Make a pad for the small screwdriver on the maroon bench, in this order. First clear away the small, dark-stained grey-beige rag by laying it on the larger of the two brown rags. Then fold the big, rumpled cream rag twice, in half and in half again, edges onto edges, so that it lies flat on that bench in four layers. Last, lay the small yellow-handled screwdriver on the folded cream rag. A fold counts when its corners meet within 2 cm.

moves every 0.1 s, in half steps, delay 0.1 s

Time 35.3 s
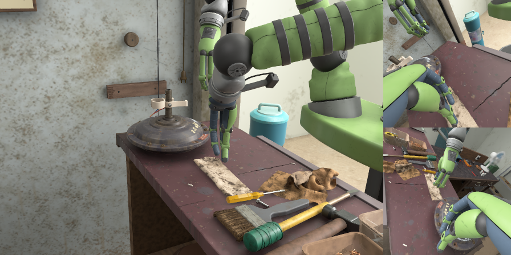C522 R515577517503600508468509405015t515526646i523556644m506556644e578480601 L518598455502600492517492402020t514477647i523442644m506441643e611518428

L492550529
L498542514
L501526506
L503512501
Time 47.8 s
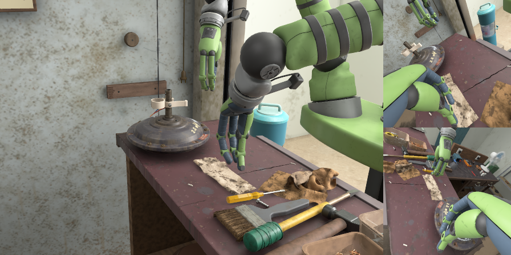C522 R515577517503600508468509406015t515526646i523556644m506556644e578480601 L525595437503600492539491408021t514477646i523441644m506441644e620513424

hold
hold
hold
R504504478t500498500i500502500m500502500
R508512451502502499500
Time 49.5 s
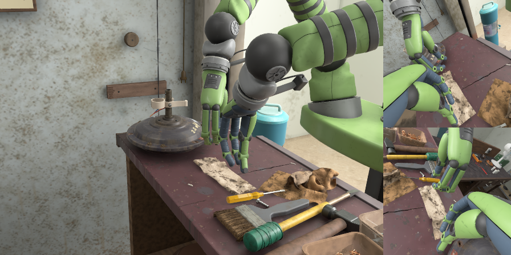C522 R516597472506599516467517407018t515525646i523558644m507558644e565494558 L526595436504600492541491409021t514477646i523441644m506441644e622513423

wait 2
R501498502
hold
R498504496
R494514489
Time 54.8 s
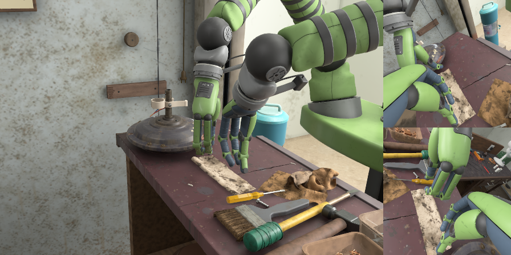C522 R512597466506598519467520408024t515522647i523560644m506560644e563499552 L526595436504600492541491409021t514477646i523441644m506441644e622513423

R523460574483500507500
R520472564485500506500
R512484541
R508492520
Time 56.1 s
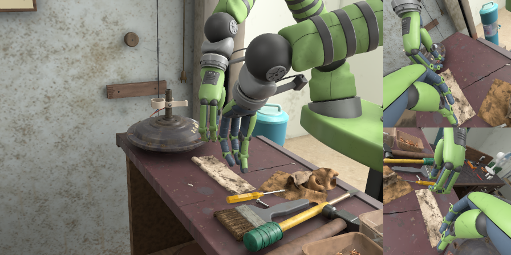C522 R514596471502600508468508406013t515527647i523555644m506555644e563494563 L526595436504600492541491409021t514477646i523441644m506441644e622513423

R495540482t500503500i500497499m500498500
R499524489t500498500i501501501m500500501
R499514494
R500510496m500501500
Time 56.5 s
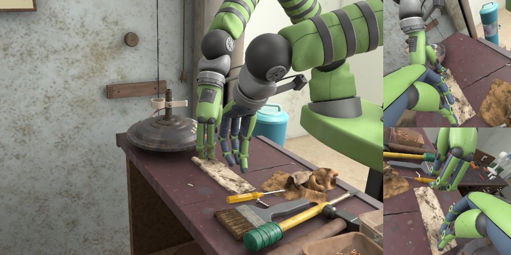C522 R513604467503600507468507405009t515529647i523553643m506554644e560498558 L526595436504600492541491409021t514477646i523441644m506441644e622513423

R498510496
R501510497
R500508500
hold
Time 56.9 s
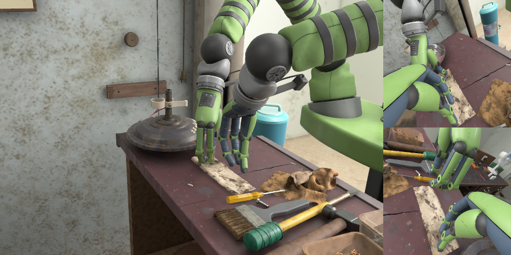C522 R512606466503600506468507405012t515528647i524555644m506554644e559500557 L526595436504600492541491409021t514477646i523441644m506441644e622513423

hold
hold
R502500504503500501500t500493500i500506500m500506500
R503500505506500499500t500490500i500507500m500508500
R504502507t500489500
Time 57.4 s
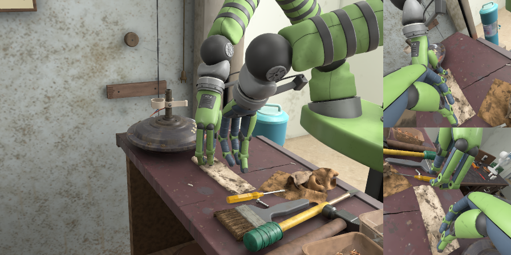C522 R512607466502600507468507405018t515525647i523557644m506558644e559500557 L526595436504600492541491409021t514477646i523441644m506441644e622513423

R504500507t500495500i500504500m500503500
R504500507t500500499i500504500
R503500510t500502500
Rt500502500
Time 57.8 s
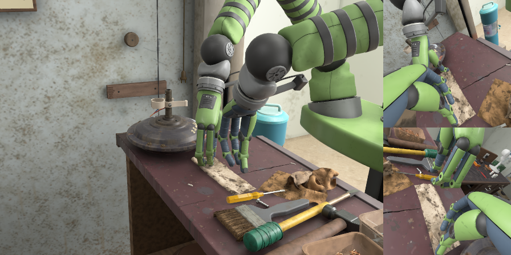C522 R513607467503600509468510406028t515519647i523562643m506562644e559500556 L526595436504600492541491409021t514477646i523441644m506441644e622513423

hold
hold
hold
R502480504i500500501
R503460505
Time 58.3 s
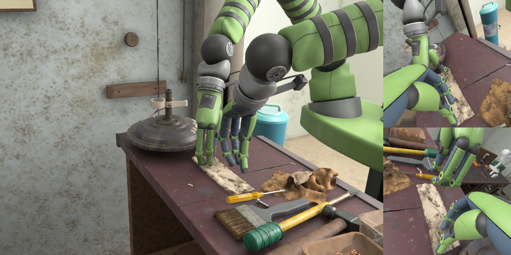C522 R513607468503600509468509406028t515520647i523563643m506562644e559499557 L526595436504600492541491409021t514477646i523441644m506441644e622513423

R507432519
R511418539i500499500
R520420569
R525432591
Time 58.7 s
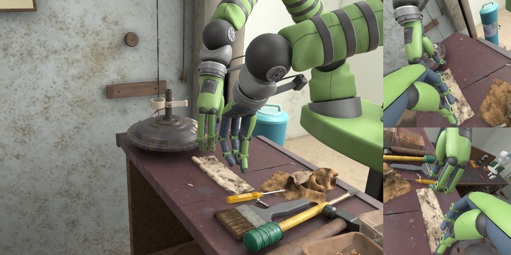C522 R514597471503600509468510406028t515520647i523563644m506562644e562495560 L526595436504600492541491409021t514477646i523441644m506441644e622513423

R528444602
R528450602498500501500
R526456593
R523462578
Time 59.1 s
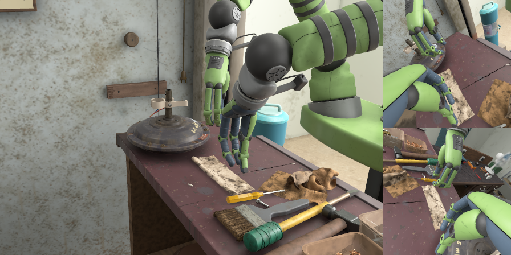C522 R518588487502600508468509406028t515520647i523562644m506562644e568487575 L526595436504600492541491409021t514477646i523441644m506441644e622513423

R517472563
R513478547
R509486529
hold
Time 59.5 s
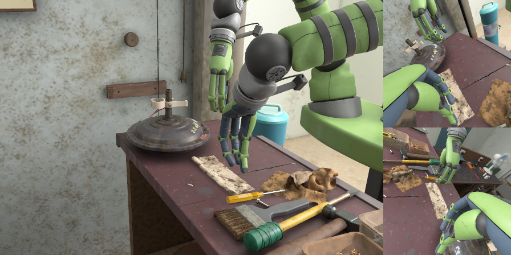C522 R520583497502600508468508405028t515520647i523562644m506562644e573482586 L526595436504600492541491409021t514477646i523441644m506441644e622513423

hold
hold
L504516507500496500500t500498500i500503500m500503500
L504534512500494500500t501496500i499502499m500501499
L505552513500492500500t500498500i500502500m500502500
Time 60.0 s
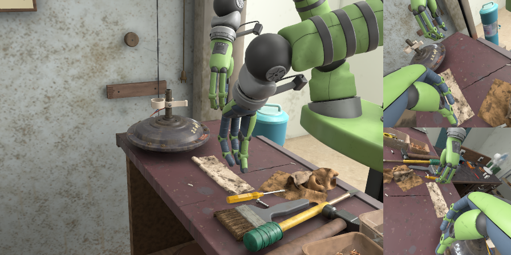C522 R521583498502600508468509406028t515520647i523562644m506562644e574482587 L526595436504600492541491409020t514476646i523442644m506442644e622513423

L503556510t500497500i500501500
L504552507t500494500i500503499m500502500
L504540503t500501500i500500501m500501500
L504524503i500499501
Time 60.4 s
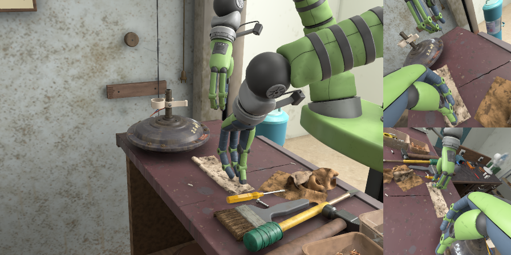C522 R521583498502600508468509406028t515520647i523562644m506562644e574482587 L526604438504600492544491411013t515472647i523444643m506444643e621515422

hold
L501502502
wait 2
Li500499500
Lt500495499i500505500m500504500
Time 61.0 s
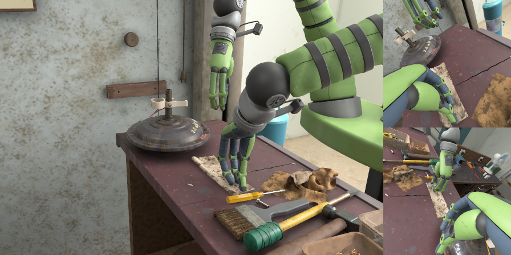C522 R521583498502600508468509406028t515520647i523562644m506562644e574482587 L526607438504600492544492411015t515474646i523444644m506444643e621516422

hold
Lt500495499m500505500
Lt500495499i500505500m500505500
Lt500495499i500505500
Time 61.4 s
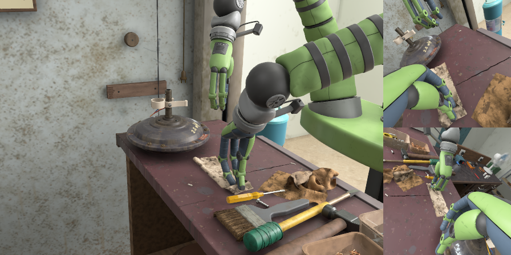C522 R521583498502600508468509406028t515520647i523562644m506562644e574482587 L526607438504600492544491411004t515468646i523449644m506449643e621516422

Lt500495499i500505500m500505500
Lt500499500i500505500m500505500
Li500506500m500505500
Li500507499m500506499
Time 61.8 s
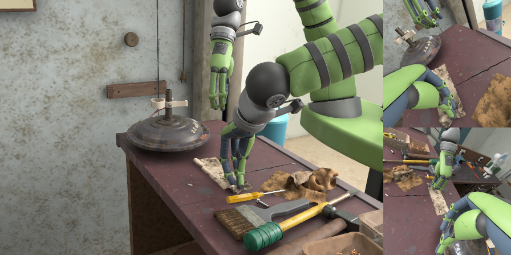C522 R521583498502600508468509406028t515520647i523562644m506562644e574482587 L526607438504600492544492411000t515466646i524454645m506453644e620516422

Lt500499500i499502499m500501499
Lt500494500i498503498m500502499
Lt501490499i498504497m500503498
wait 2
L501490502
L500472504
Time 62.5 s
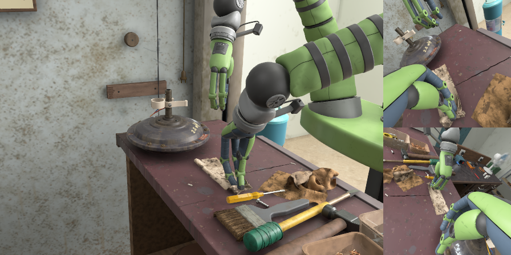C522 R521583498502600508468509406028t515520647i523562644m506562644e574482587 L526607438504600492544491411000t515467646i523457644m506454644e621516422

L497450511
L492428520
L489422526
L485426532
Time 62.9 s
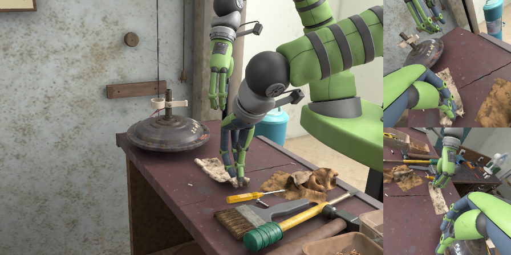C522 R521583498502600508468509406028t515520647i523562644m506562644e574482587 L526601439504600492544492411000t515466646i523457644m506454644e621513423

L486438534
L487452532
L492466524
L496480513
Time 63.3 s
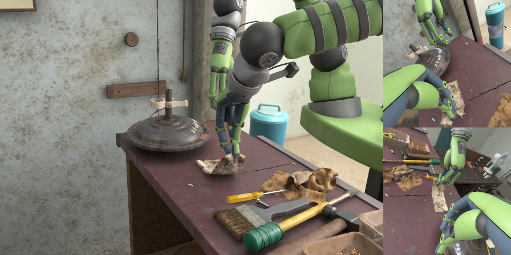C522 R521583498502600508468509406028t515520647i523562644m506562644e574482587 L523591444504600492544491411000t515466646i523457644m506454644e621510427

hold
hold
hold
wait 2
L490508514505508502500
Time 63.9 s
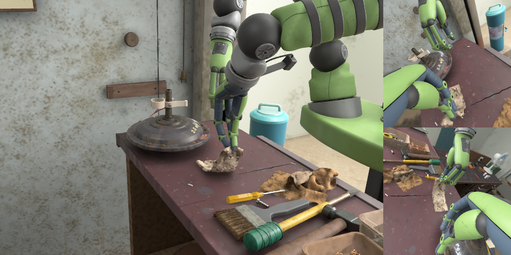C522 R521583498502600508468509406028t515520647i523562644m506562644e574482587 L522588445504600492544491411000t515466646i523457644m506454644e620509428

L478520527509514504500
L469536541512518505500
L469546545512518505500
L474552545
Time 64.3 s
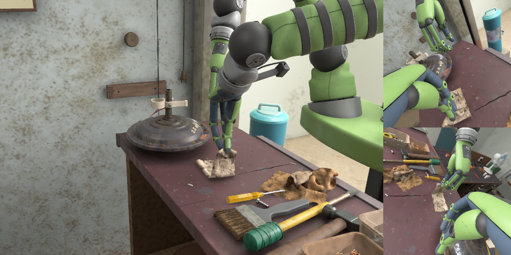C522 R521583498502600508468509406028t515520647i523562644m506562644e574482587 L519592450502600497538496408000t515466646i523457644m506454644e617513427

L479554542506508503500
L486548534
L491538527501502502500
L498524517
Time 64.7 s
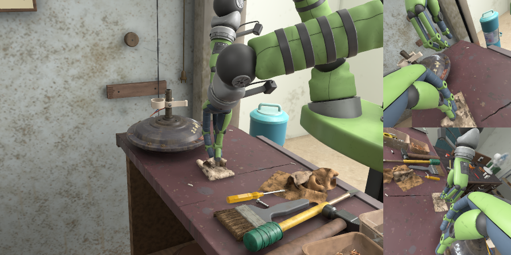C522 R521583498502600508468509406028t515520647i523562644m506562644e574482587 L515601456500600500534500406000t515466646i523457644m506454644e612519427

hold
hold
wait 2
Lt501493500i499503499m500502499
Lt500502501i500494500m500494499
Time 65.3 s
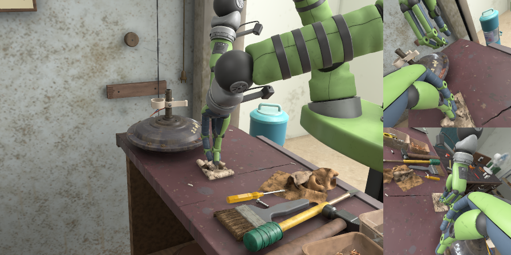C522 R521583498502600508468509406028t515520647i523562644m506562644e574482587 L515603458500600500533500406000t515466646i523457644m506454644e610520427

Lt500511501i500485500m500488499
Lt500515501i500485500m500487499
Lt500512500i500487500m500489500
hold
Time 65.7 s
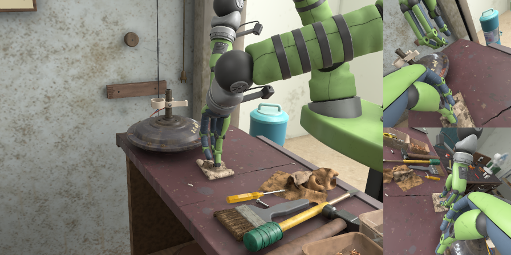C522 R521583498502600508468509406028t515520647i523562644m506562644e574482587 L515603458500600500533500406020t515477647i523442644m506442643e610520427

hold
hold
L500486500
L502468499
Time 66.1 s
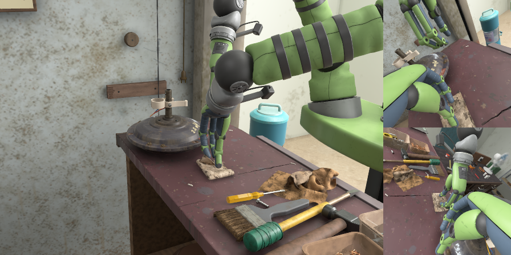C522 R521583498502600508468509406028t515520647i523562644m506562644e574482587 L515603458500600500533500406028t515480647i523438643m506438643e610520427

L505442488
L515422472
L528428445497502499500
L539456419495502498500
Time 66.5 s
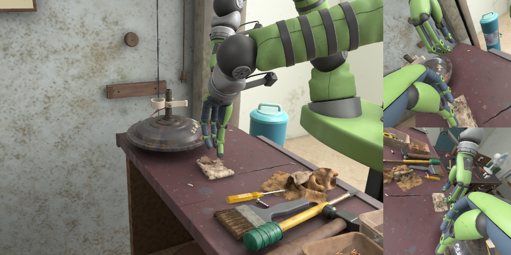C522 R521583498502600508468509406028t515520647i523562644m506562644e574482587 L516594455500600500533500406028t515480647i523438643m506438643e612518427

L546490402492504497500
L548512396491504496500
L546520402491504496500
L542520413492502497500
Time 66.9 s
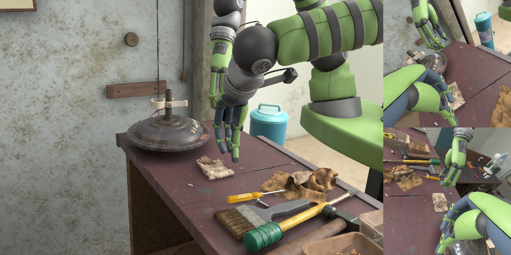C522 R521583498502600508468509406028t515520647i523562644m506562644e574482587 L523592439501600496531496405028t515480647i523438643m506438643e618515424

L535518428495502498500
L528514445495502498500
L517508464
L510504481
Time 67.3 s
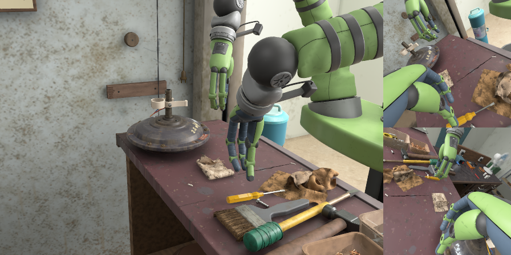C522 R521583498502600508468509406028t515520647i523562644m506562644e574482587 L528595427502600493530492405028t515480647i523438643m506438643e622516420

hold
hold
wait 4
L500496504
hold
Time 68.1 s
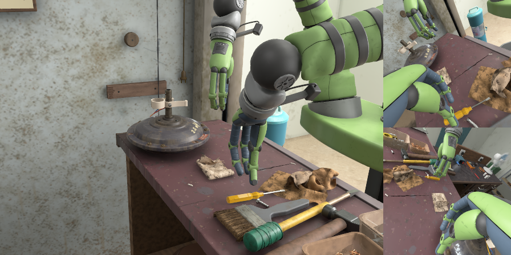C522 R521583498502600508468509406028t515520647i523562644m506562644e574482587 L529596426503600492530492405028t515480647i523438643m506438643e622517420

hold
L501498502
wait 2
R501500484500494500500t500505500i500494500m500495500 L504498498
R500502462502484499500 L506496495
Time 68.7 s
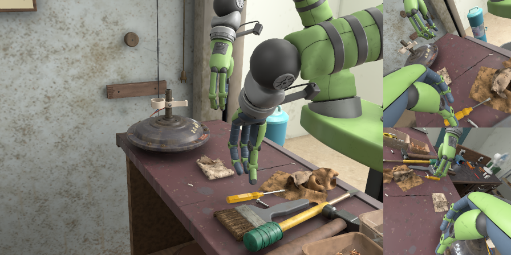C522 R521583498502600508468509406027t515520647i523562644m506562644e574482587 L529595426503600492530492405028t515480647i523438643m506438643e622517420

R501504432502474499500t500505500i500494500m500495500 L508494489
R500506410502466499500t500505500i500497500m500496500 L510492486
R502508395502460499500i499497499m500499500 L511492483
R502510391504456500500t500501500i500499500m500498500 L513490482
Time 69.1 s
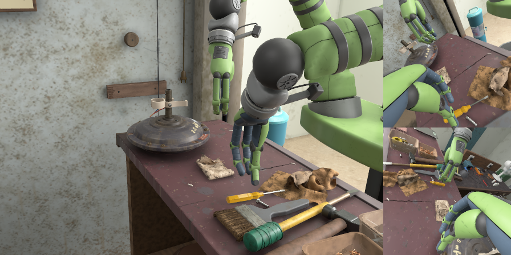C522 R520584487502600510482510402014t515526647i523555644m506556644e569485581 L530595424502600492530492405028t515480647i523438643m506438643e623516419

R500514392504456500500t500501500i500498499 L512492480
R498518393504456500500t500505500i500496499m500498499e451568401 L511492483
R497530398505456502500t500501500i500501500m500499500 L510492484
R496542405507456501500i500502500 L509492486
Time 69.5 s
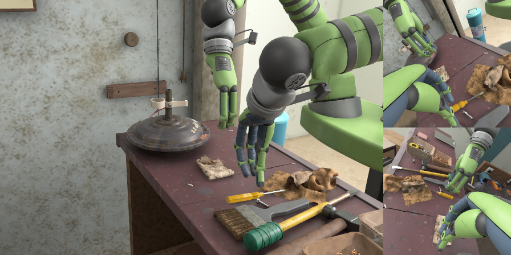C522 R520586469499599513507513401009t515529647i523552643m506554643e560495567 L531594421503600492530492405028t515480647i523438643m506438643e624516419

R495558417508460503500m500501501 L509492486
R495568430507466501500 L508494489
R497572452504476503500 L509494491
R500572473501486502500 L507494492
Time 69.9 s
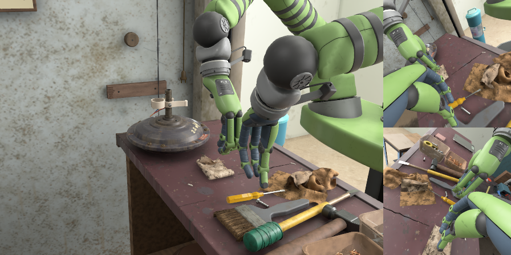C522 R519596455495598517529518406011t515528647i523555643m506555644e554508551 L533593418502600492530492405028t515480647i523438643m506438643e625516418

R500560491 L506494495
R501546497500498500500 L504496495
R501526502
hold
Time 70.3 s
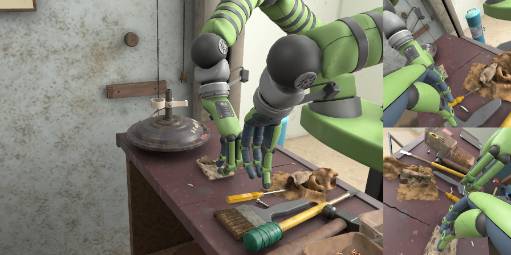C522 R519606453494598517533518407011t515528647i523555643m506555644e551515546 L533592417503600492530492405028t515480647i523438643m506438643e626516418

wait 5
R500498504
hold
hold
R499500507496500500500t500493500i500506501m500506500
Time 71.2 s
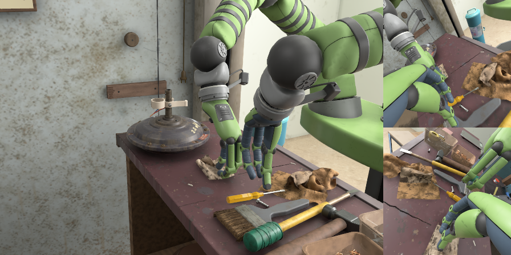C522 R518607453494598517533518407011t515528647i523555643m506555644e551516546 L533593417503600492530492405028t515480647i523438643m506438643e626516418

R498500510493500499500t500487500i500511501m500511500
R498500513492500497500t500486500i500513501m500514500
R497500511492500497500i500512500m500512500
R498502513494500497500i500509500m500509500
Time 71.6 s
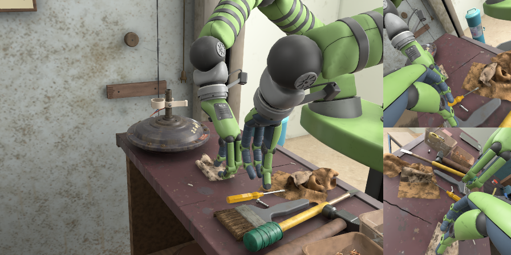C522 R518606454494599514533515407031t515517647i523563644m506564644e550515548 L533593417503600492530492405028t515480647i523438643m506438643e626516418

R499502512494500497500i500507500
R499502512495500498500
R498502510495500498500t500502500i500499500m500501500
R498502513t500506501i500495500m500497500
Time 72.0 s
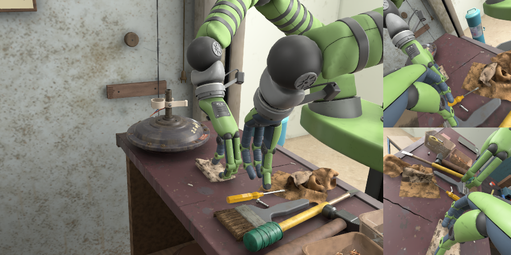C522 R518607455496599511533511406043t515513647i523571643m506572643e548515551 L533593417503600492530492405028t515480647i523438643m506438643e626516418

R498500513497500499500t500507501
R498500510497500499500i500496500m500497500
Ri500498500m500498500
hold
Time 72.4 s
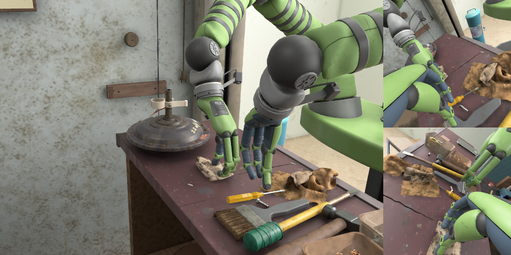C522 R517607456497600509533509406034t515519647i523566643m506569643e547514554 L533593417503600492530492405028t515480647i523438643m506438643e626516418

Rt500500499
Rt500499499
Ri500501500
Ri500500501m500499500
Rt500498500i500501500m500500501
R500500504t500492500i500507501m500506501
R501500506497500499500t500485499i500514501m500512501
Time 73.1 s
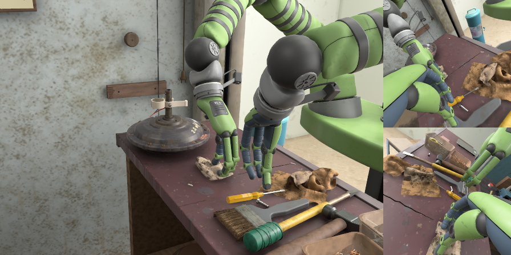C522 R517607456497600508533509406033t515518647i523565644m506568643e547514554 L533593417503600492530492405028t515480647i523438643m506438643e626516418

R499500507t500484498i500515500m500513500
R499500507496500497500i501513500m500511500
R501500506496500497500i501509500m500508500
R500500504i501507500m500505500
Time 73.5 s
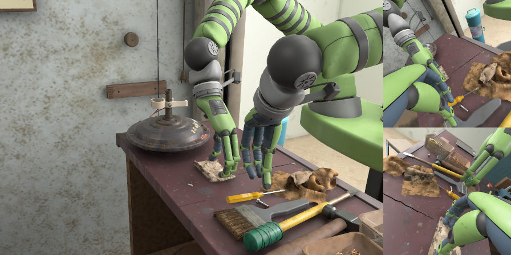C522 R517607457498600507533507406062t515502645i523579643m506580643e546514555 L533593417503600492530492405028t515480647i523438643m506438643e626516418

hold
hold
Rt500501500i500501500m500502500
Rt500505501i499497500m500499500
Rt500508502i499494500m500497500
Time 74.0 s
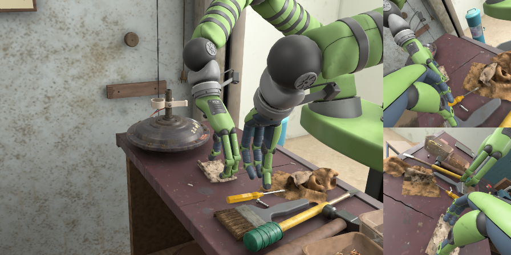C522 R517607457499600505533506406069t515501645i524585643m506585643e545515556 L533593417503600492530492405028t515480647i523438643m506438643e626516418

hold
Rm500497500
Rt500501500i500498500m500498500
Rt500499499
hold
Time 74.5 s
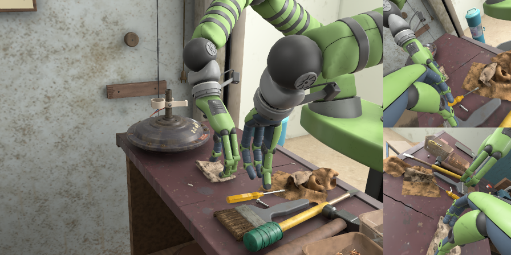C522 R517607457499600506533506406057t515508647i523579643m506581643e545515556 L533593417503600492530492405028t515480647i523438643m506438643e626516418

R502498504m500499500
R502486504
R502470504m500499500
R501452502
R502442504t500495499
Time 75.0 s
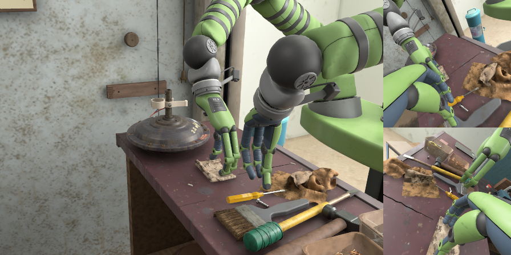C522 R517605458499600506533506406057t515507646i523579643m506580643e546514557 L533593417503600492530492405028t515480647i523438643m506438643e626516418

R502444517500508500500t500493499i500503501m500502501 L498500510
R505450536501520502500 L495502516
R505452554503532501500 L490504523
R509450565503538501500 L489504526
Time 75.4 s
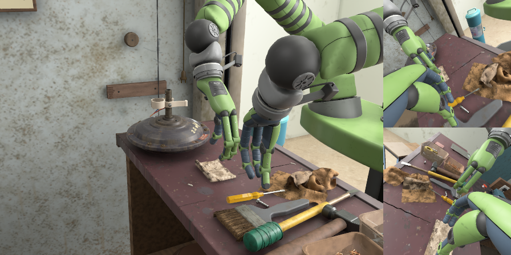C522 R517596460499600506527506404065t515501645i523581644m506581644e548509559 L533593418503600492530492405028t515480647i523438643m506438643e626516418

R510452576503542501500 L489506526
R512456584503544501500 L489506526
R514464592503542501500 L491506525
R516470595502542499500 L491504523
